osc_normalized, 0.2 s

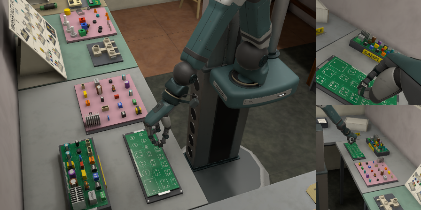R 241 -418 92, 27 3 -96, -1 -100 -3, 3, tips 16 34 124, 16 59 125, 7 45 63. Base. Camera 933 -651 909, -70 23 -67, 32 95 0

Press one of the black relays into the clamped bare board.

[-0.006, 0.009, -0.107, 0.010, 0.023, 0.030, 1.00, 0.000, 0.000, 0.000, 0.000, 0.000, 0.000, 0.000, 0.000, 0.000, 0.000, 0.000, 0.000]
